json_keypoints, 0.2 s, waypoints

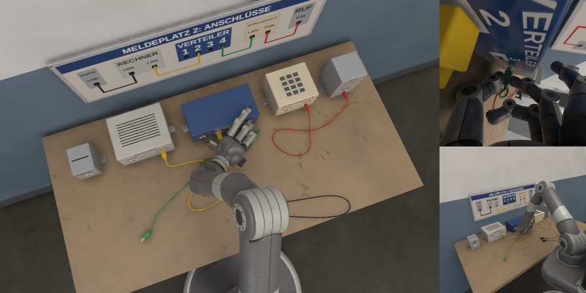R 578 -373 874, 32 -90 -29, 14 -25 96, 6, tips 0 -27 181, 30 78 177, 0 2 170, -30 -25 119. Base. Camera 346 -74 2025, 20 -14 -97, -56 -83 1
{"arm": {"points": [540.0, -264.7, 908.6, 576.0, -369.9, 861.6, 579.7, -376.5, 886.3], "thumb": [0.0, -26.7, 181.1], "index": [30.3, 77.7, 177.3], "middle": [0.0, 2.3, 169.9], "ring": [-30.3, -25.1, 119.5]}, "base": [0.0, 0.0, 0.000]}

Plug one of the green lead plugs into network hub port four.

{"arm": {"points": [542.8, -266.6, 907.0, 578.7, -370.9, 856.9, 583.5, -379.4, 889.2], "thumb": [0.0, -25.7, 181.1], "index": [30.3, 76.7, 179.8], "middle": [0.0, 14.3, 175.4], "ring": [-30.3, -24.8, 120.0]}, "base": [0.1, 0.0, 0.000]}
